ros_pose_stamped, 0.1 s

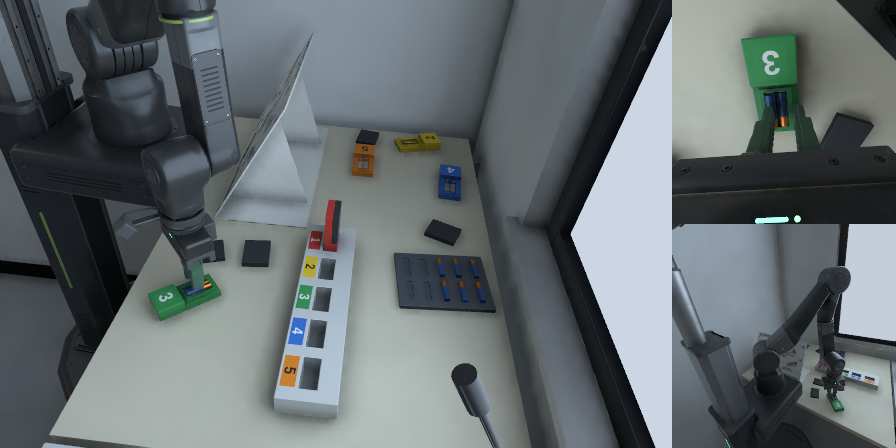R 273 -247 37, 0 0 -100, -72 70 0, 20. Base. Camera 593 -806 675, -11 76 -64, 98 19 5
pose: {position: {x: 0.2730, y: -0.2467, z: 0.0372}, orientation: {x: 0.390, y: -0.921, z: 0.000, w: 0.000}}
gripper: {position: 0.0202}
base: {forward: 0.0000, left: 0.0000, turn_left: 0.000}

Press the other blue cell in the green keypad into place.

pose: {position: {x: 0.2725, y: -0.2466, z: 0.0297}, orientation: {x: 0.390, y: -0.921, z: 0.000, w: 0.000}}
